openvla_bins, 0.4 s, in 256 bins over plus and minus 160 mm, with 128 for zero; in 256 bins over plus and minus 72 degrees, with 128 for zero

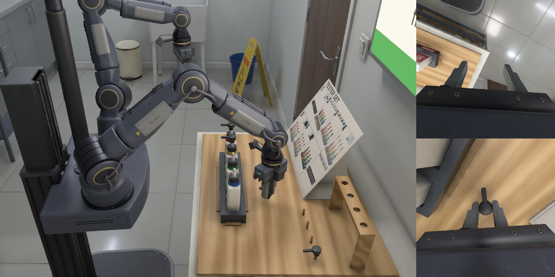R 199 180 1302, -1 85 53, 75 -34 56, 24. L -99 -254 1549, 0 85 53, -31 -51 80, 67. Base. Camera 907, 0 -85 -53

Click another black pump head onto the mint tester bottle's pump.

115 68 93 129 100 110 26 128 128 128 128 128 128 156 128 128 128
